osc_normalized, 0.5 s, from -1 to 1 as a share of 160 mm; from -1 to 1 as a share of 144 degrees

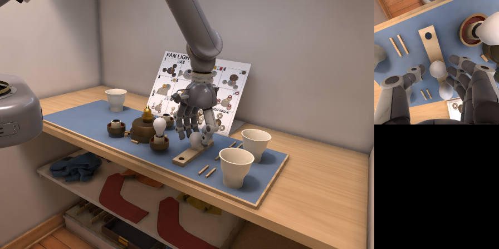R 599 -35 78, 0 0 -100, 0 100 0, 52, tips 0 -39 176, 30 37 178, 0 37 178, -30 37 178. Base. Camera 77 -646 440, 57 73 -38, 80 -60 6

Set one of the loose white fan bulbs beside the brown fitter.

[0.000, 0.000, -0.004, 0.000, 0.000, 0.000, 0.56, 0.000, 0.047, 0.001, 0.000, -0.053, 0.000, 0.000, -0.053, 0.005, 0.000, -0.053, 0.000, 0.000, 0.000, 0.000]
